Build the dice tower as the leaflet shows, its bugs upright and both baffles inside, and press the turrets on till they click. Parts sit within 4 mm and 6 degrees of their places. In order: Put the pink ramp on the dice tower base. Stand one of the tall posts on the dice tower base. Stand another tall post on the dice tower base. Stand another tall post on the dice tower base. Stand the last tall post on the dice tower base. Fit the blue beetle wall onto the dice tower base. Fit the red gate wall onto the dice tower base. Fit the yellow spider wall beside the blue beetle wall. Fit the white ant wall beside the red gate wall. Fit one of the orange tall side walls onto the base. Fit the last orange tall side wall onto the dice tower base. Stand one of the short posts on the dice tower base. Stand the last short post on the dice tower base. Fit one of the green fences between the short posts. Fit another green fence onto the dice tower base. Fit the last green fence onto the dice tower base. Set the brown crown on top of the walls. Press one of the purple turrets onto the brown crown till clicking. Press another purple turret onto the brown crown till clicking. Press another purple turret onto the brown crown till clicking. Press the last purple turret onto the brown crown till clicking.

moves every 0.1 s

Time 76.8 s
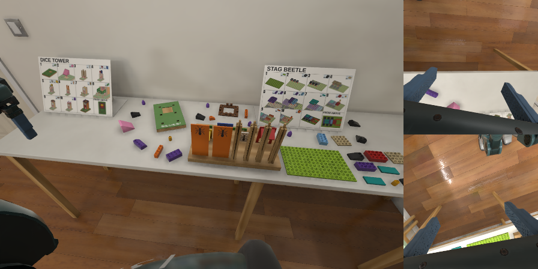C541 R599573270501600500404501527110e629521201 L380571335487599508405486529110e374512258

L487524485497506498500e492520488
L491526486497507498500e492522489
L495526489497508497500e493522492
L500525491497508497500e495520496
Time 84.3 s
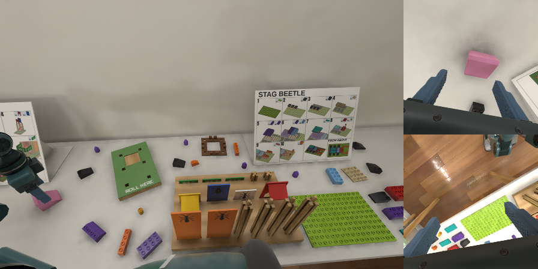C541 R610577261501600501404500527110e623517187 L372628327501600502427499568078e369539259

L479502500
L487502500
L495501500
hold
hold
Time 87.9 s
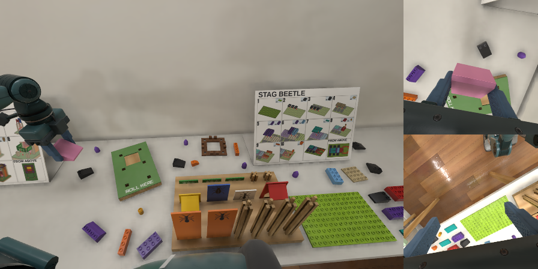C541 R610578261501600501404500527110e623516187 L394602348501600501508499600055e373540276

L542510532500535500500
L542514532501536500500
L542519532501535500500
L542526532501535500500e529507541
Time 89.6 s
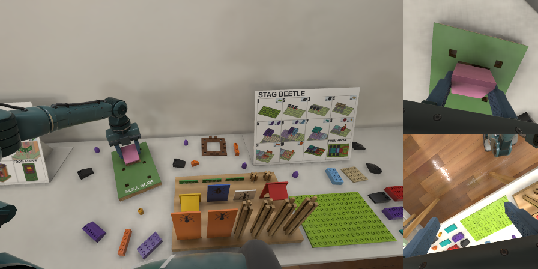C541 R610578261501600501404500527110e623516187 L427634373500600494589503545055e400552310

L500506499
L501504502
L501501504501500500500
L501501503502500500500
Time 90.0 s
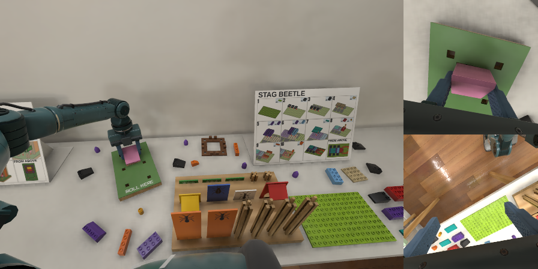C541 R610578261501600501404500527110e623516187 L427636373499600493589504545055e402554312

L500502502505500499500
L500503501506500498500
L499504500506500498500
L499503500504500499500
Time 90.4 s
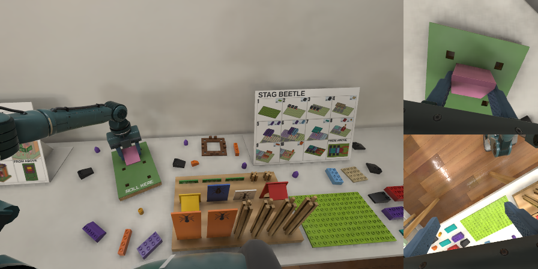C541 R610578261501600501404500527110e623516187 L427637373501600500589499545055e399554310

hold
hold
L500500501500500500515
hold
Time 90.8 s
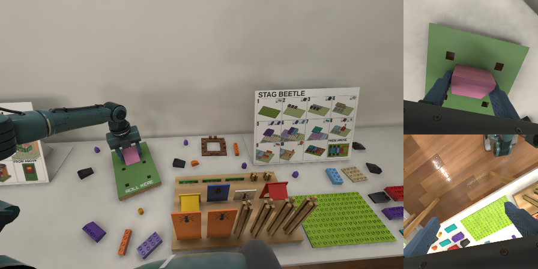C541 R610578261501600501404500527110e623516187 L427637373501600500589499545060e399554309

hold
hold
hold
hold
L500491499
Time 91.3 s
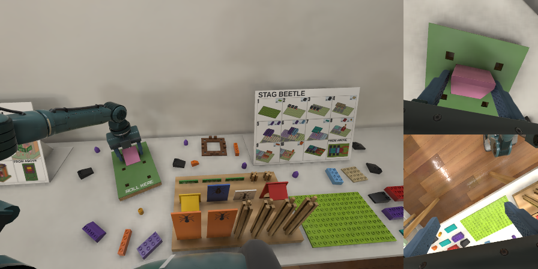C541 R610578261501600501404500527110e623516187 L427637373501600500589499545070e399554309

L501479499
L506461496500503500500
L513449491500507500500e487479492
L525447482500514500500e489477494
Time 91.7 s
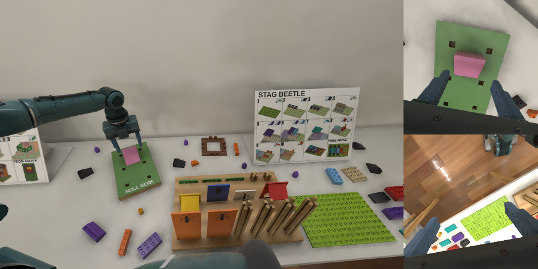C541 R610578261501600501404501527110e623516187 L431620371501600501592498539070e395548307

L536454473500521500463
L545464467499526500500
L548471464499529500500
L552477462499532500500
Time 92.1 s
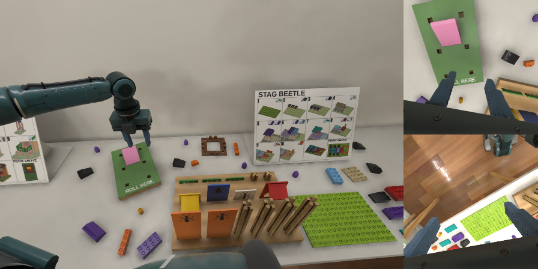C541 R610577261501600501404501527110e623516187 L446606359501600501600499508050e393542306

L553480461499534500500e512491512
L553481461499535500500
L552482461499535500500
L552483461499536499500
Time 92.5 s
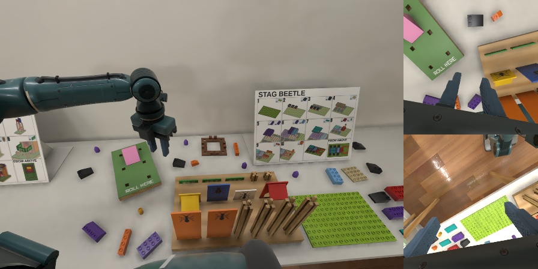C541 R610577261501600501404501527110e623516187 L468598343501600501591500459033e399539311

L552482461500536499500
L552482461500536500500e536490521
L552482461500535500500e542489521
L552482460499533500500e548490520
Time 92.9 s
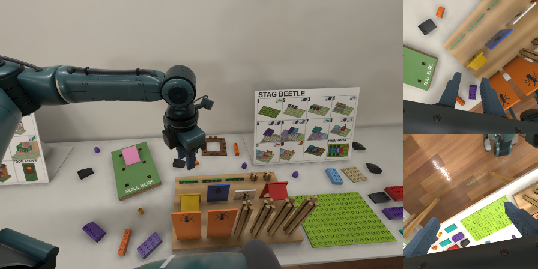C541 R610578261501600501404501527110e623516187 L492590324501600501554500416033e414535320

L552483460499531500500e553489517
L552484460500529500500
L553486460500527499500
L551492460499521499500
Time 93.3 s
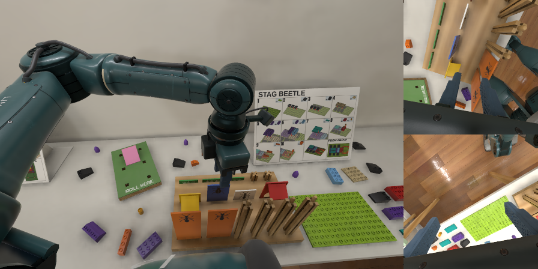C541 R610577261501600501404501527110e623516187 L514583307501600500516500401033e437531326

L547500463499515500500
L533509475500508500500
L518514487e520504499
L506512495
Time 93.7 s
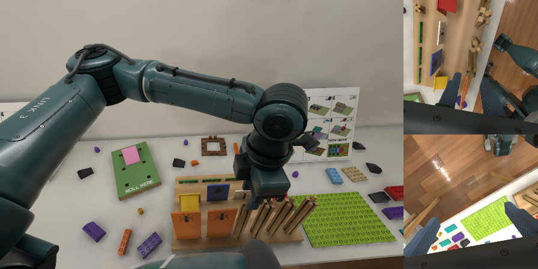C541 R610578261501600501404500527110e623516187 L525586298500600500506500400033e455532326

hold
hold
hold
L500518501
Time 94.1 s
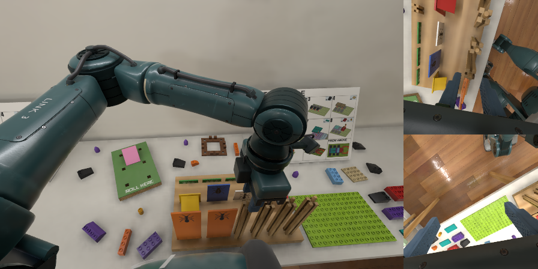C541 R610578261501600501404500527110e623516187 L526588298501600500506500400033e456532326

L500535501
L500535501
L500524501
L500512500
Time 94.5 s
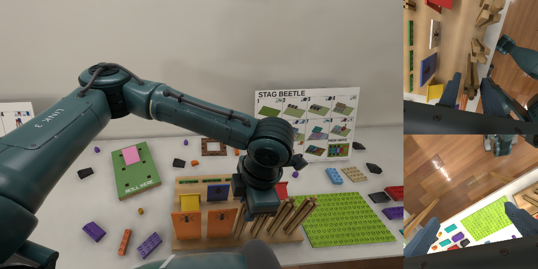C541 R610578261501600501404500527110e623516187 L526601298500600500506500400033e456539326

hold
hold
L500500500500500500467
hold
hold
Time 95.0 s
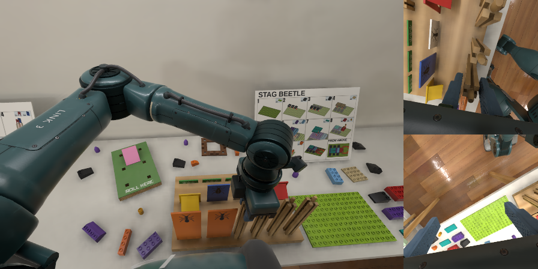C541 R610578261501600501404500527110e623516187 L526601298501600500506500400028e456540326

hold
hold
hold
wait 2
L500490500
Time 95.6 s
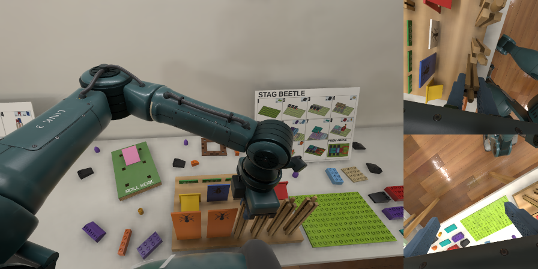C541 R610578261501600501404500527110e623516187 L526601298500600500506500400020e456540326

L500477500
L500458500e499475499
L500444500e498467498
R500500500 L500434500e498463496
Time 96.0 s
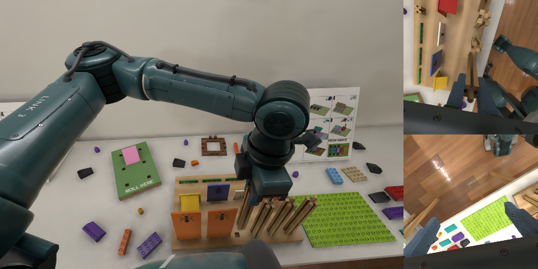C541 R610578261501600501404500527110e623517187 L526582298501600500506500400020e455531326

L500433500500497500500
L500432501500487500500
L498434501500476500500
L494438504500469500500e494462488
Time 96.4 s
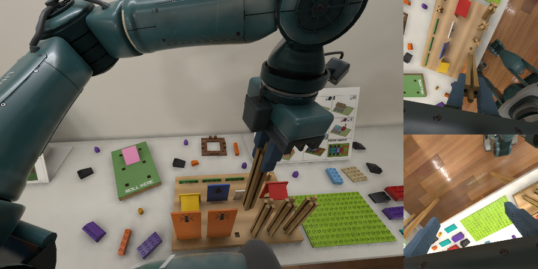C541 R610578261501600501404500527110e623516187 L525557298501600500523500403020e455516323

L489445508500465500500e487462487
L483453514499464500500e477461484
L477462519499464500500e471468485
L471472524500464500500e467480489
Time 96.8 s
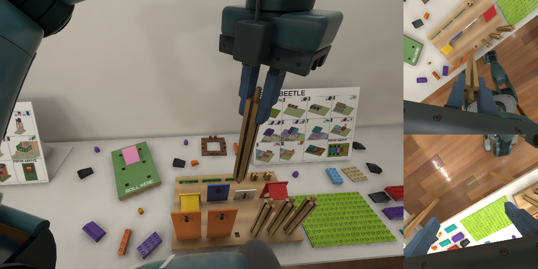C541 R610577261501600501404500527110e623516187 L517536304501600500572499431020e446501317

L467482527500464501500e467491493
L466491528500464501500e467497495
L467497527500464500500e467500495
L467502526500464500500e468502495
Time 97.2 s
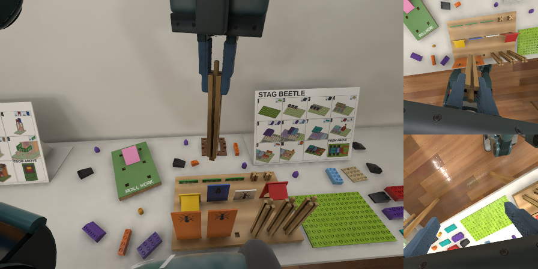C541 R610578261501600501404500527110e623516187 L503533316502600500597498477020e432499314

L468505526500464501500e470504494
L469506525500465501500e473504494
L469507524500465500500e474505493
L469506523501464500500e474505493
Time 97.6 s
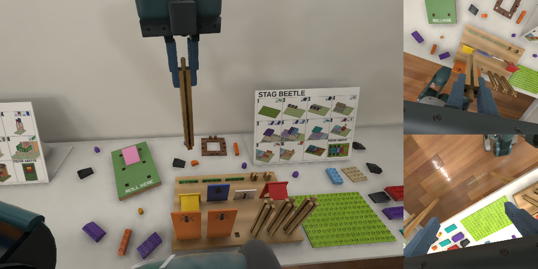C541 R610577261501600501404500527110e623516187 L490535326502600500596499528020e420501312

L469506523500463500500e477505493
L469506523500464501500e479504492
L469507523500464501500
L469506522500464500500
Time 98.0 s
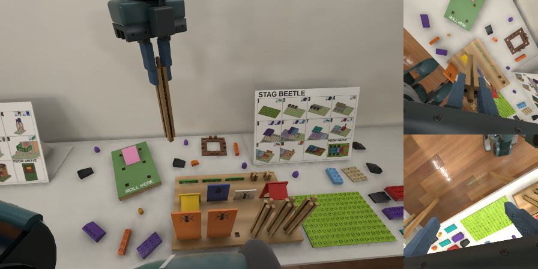C541 R610578261501600501404500527110e623516187 L477538336501600500569499572020e411503308

L469505522500464500500
L469506521500465500500e484505492
L469506521500464501500e485504492
L469506521500464501500e486504492
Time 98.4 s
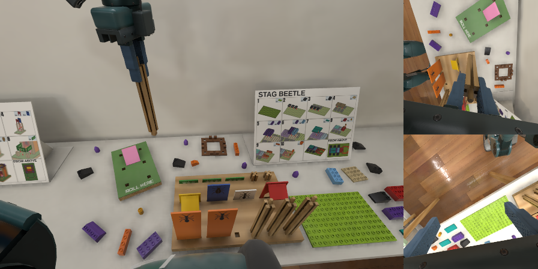C541 R610577261501600501404500527110e623516187 L466540343501600500530499595020e404506305

L469505520500464500500
L468506520501464500500
L467506520500464500500
L466506521500464500500
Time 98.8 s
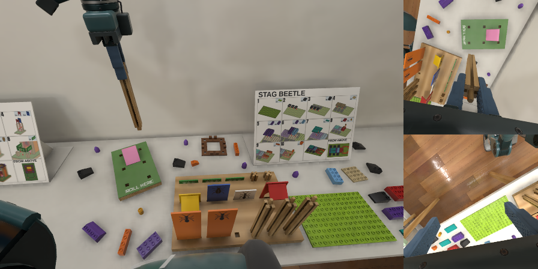C541 R610578261501600501404500527110e623516187 L451543353502600500472500596020e399509303

L467507521500465500500e493502495
L466508521500465501500
L466509520500464501500
L466513520500464500500
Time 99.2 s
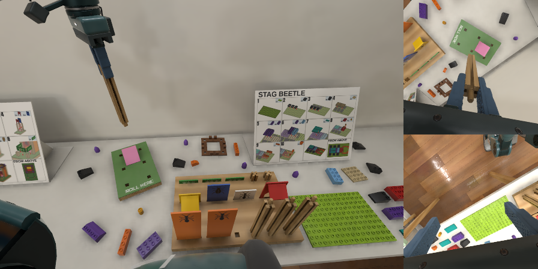C541 R610578261501600501404500527110e623516187 L437546362501600501428500569020e396511301

L466517520500464500500
L467522520500464500500
L469527519501464500500
L471534517500464501500
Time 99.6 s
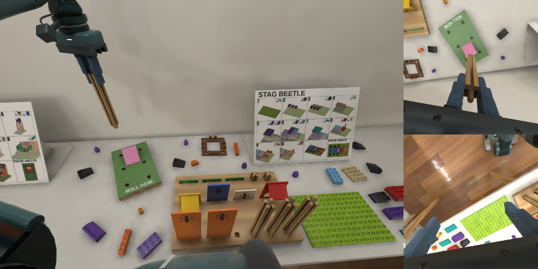C541 R610578261501600501404500527110e623516187 L424556370501600501403501524020e394515302

L475540515500464500500
L480547512500464500500
L484553509500465500500e496515501
L489558506500468501500e498515503
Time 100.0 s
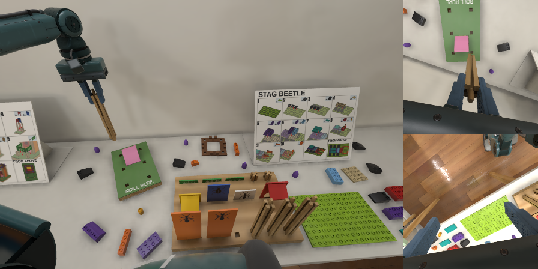C541 R610577261501600501404500527110e623516187 L415576375501600500404501474020e393522303

L494558504501473500500e498516503
L498548501501484500500
L500532500
L501515500
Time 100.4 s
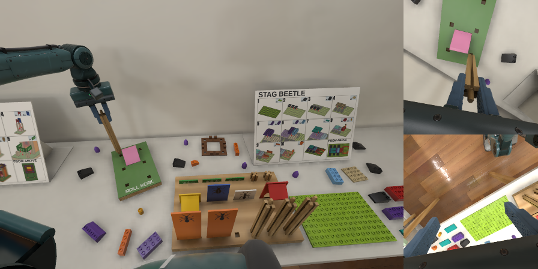C541 R610578261501600501404500527110e623516187 L415594375501600501411501455020e392528304

L500504500500500500500
hold
hold
hold
L500503500
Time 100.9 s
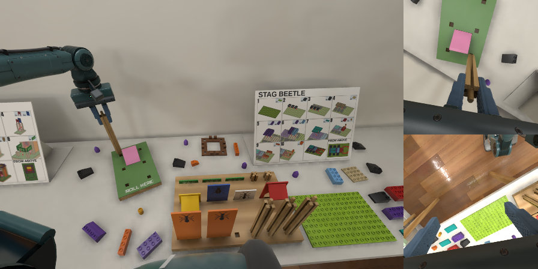C541 R610578261501600501404500527110e623516187 L415594375501600501411501455020e392528304

L500507500
L500510500
L500509500
L500506500
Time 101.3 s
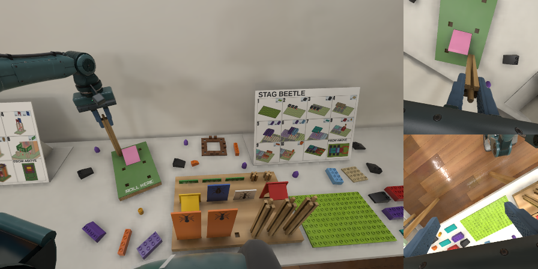C541 R610578261501600501404500527110e623516187 L415598375501600501411501455020e392529304

hold
hold
hold
L500504500
L500508500500500500514
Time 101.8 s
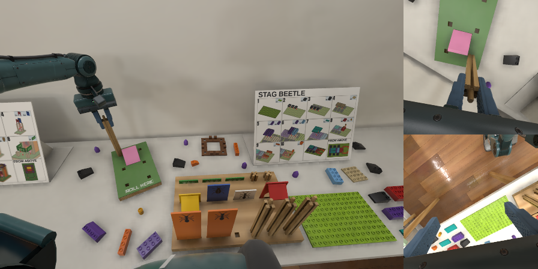C541 R610578261501600501404500527110e623516187 L415600376501600501411501455020e392530305

L500507500
hold
hold
L500500500
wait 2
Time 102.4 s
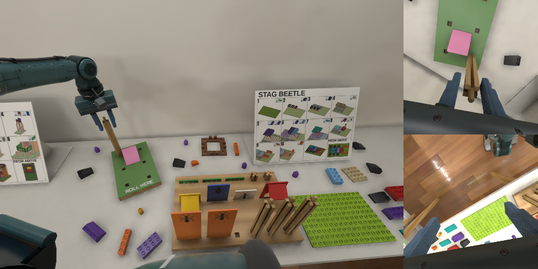C541 R610578261501600501404500527110e623516187 L415601376501600501411501455034e393530305

L500490500
L501478500
L504460498500501500500e498486495
L510450494500504500500e498482494
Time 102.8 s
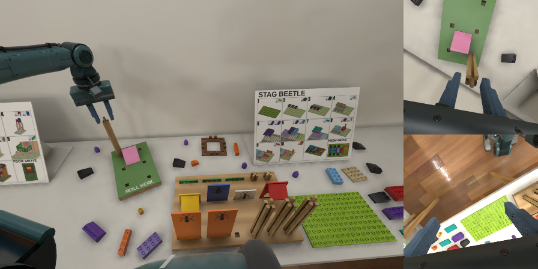C541 R610578261501600501404501527110e623516187 L416589375501600501410501456034e392527304

L526454484500512500500e496483491
L542467474500519500500e497487493
L553482467499525500500e499491496
L558492465499529500500e503493501
